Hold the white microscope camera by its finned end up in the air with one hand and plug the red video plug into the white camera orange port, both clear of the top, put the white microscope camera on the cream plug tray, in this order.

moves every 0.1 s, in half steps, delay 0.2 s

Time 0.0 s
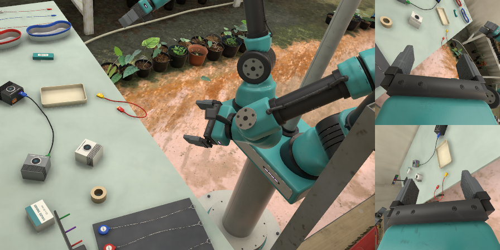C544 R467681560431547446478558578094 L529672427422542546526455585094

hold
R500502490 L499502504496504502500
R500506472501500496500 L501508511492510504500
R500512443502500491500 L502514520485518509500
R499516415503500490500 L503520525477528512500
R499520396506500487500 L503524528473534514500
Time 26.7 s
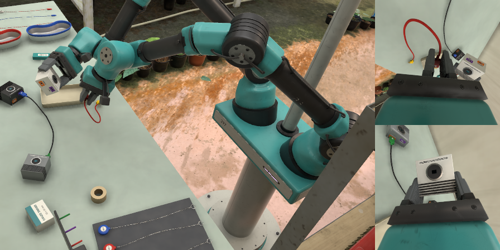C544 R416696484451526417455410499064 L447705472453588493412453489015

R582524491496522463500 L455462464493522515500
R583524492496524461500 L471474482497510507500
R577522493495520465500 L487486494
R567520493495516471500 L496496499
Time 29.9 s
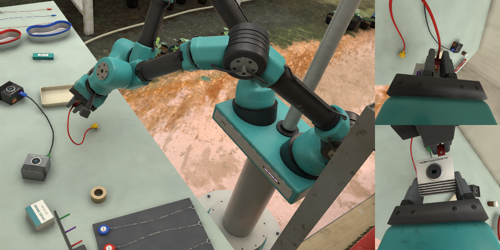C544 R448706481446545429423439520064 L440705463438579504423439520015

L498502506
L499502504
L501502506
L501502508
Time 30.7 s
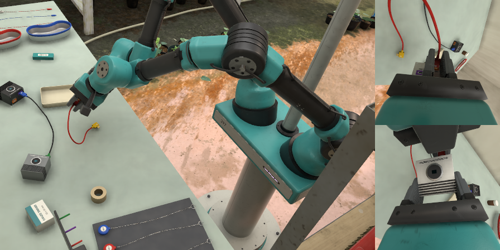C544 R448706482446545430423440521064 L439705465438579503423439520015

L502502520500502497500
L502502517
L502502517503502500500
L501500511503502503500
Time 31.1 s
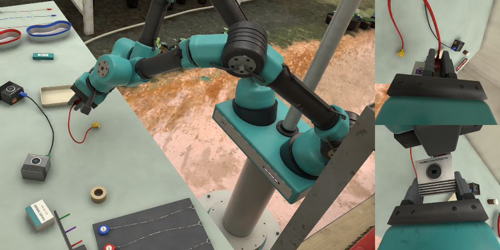C544 R448706483445546430423440521064 L440705467439579504423440520015

L501500511503502505500
L501502511503502505500
L501502511
L501500511501502498500
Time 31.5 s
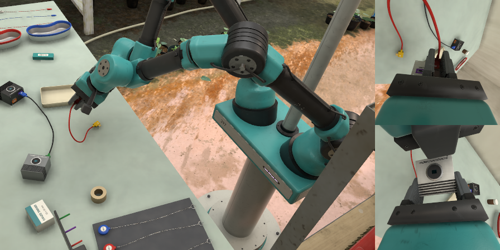C544 R448706483445546430423440521064 L440705467438578504424438520015

hold
L501502511501502498500
hold
hold
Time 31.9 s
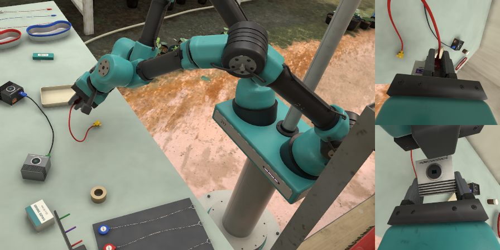C544 R448706483445546430423440521064 L440705467438578504424438520015

hold
L501500506501500498500
L500500500
L501500496502498501500
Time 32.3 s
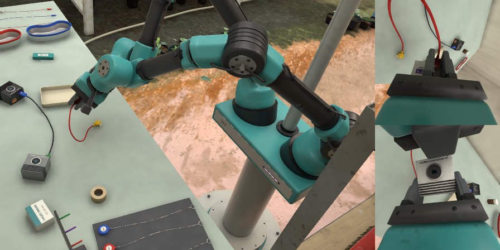C544 R448706483445546430423440521064 L440705467438578504424439520015

L501498493
L499498492500498500500
L498500493
L498500493
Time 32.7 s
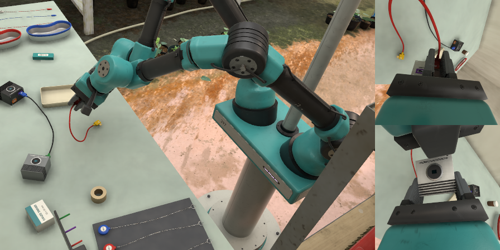C544 R448706482446545429423439520064 L440705466438578504424438520015

hold
hold
hold
L500500500
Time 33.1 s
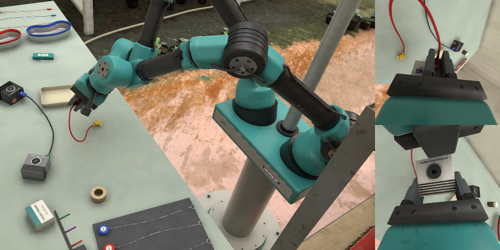C544 R448706481446545429423439520064 L440705465438578504423439519015

L499500502500500500515
L499500502
hold
hold
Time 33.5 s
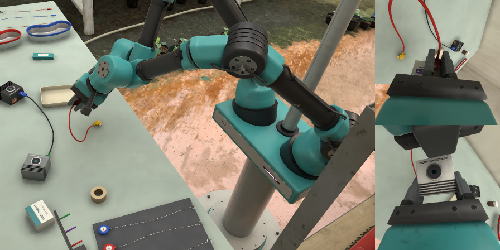C544 R448706481446545429423439520064 L440705466438578504424439520020

hold
hold
L511486493
L521470484
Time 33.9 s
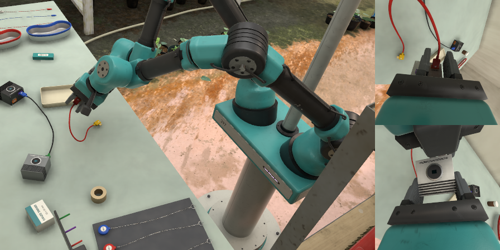C544 R448706481446545429423439520064 L440705466438578504423439519030

L536452465
R499500502500502500500 L552444452
R498498506497508497500 L561444444
R494500513493514492500 L561456444
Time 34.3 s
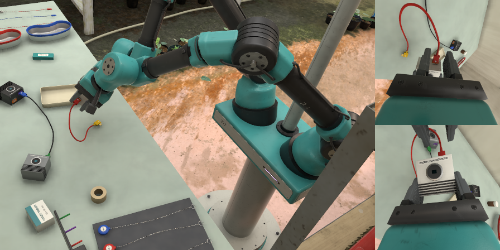C544 R448706481446545429423439520064 L445697460438578504424438519030

R489506517491524485500 L548470456
R485512519488534480500 L530484475
R483516517485538477500 L516494487
R485520516484540475500
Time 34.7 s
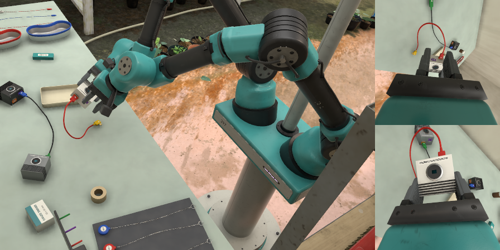C544 R447707484441546433422445531064 L456689451438578504424438520030

R486522512484542475500
R487522510484542475500
R490522510484542475500
R492524509484542475500
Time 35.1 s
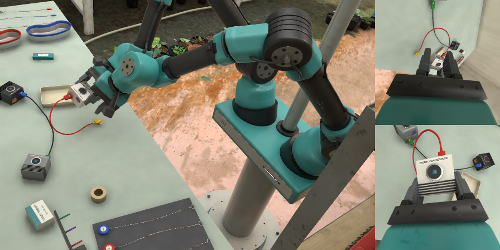C544 R443711487432551447428465559064 L458688449438578504424439519030

R492526507486542476500
R492526507486540476500
R495528506485538477500
R498526506488530483500
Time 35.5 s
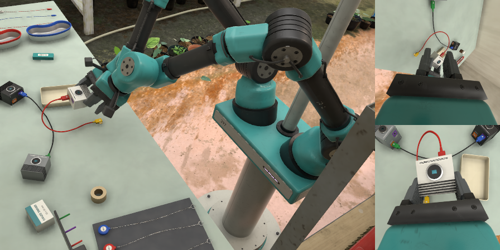C544 R441716489428559463445485582064 L458688449438578504423439519030

R497524503493522487500
R499520502496512492500
R499510502
R500502503
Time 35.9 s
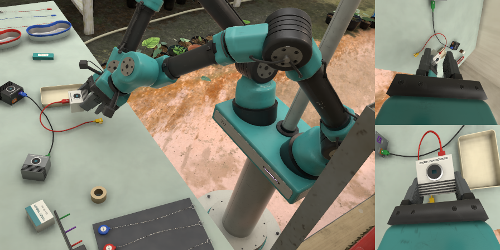C544 R440722490430567475466500594064 L458688449438578504423439519030

hold
hold
hold
R494498511
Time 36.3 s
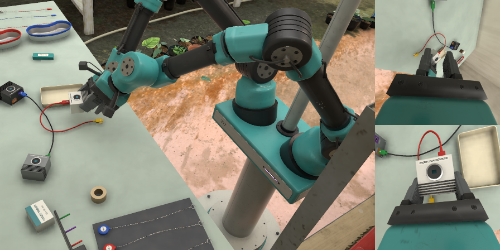C544 R440723491430567475467500594064 L458688449438578504423439519030

R488498524
R479500545
R471500561
R465500572499498502500
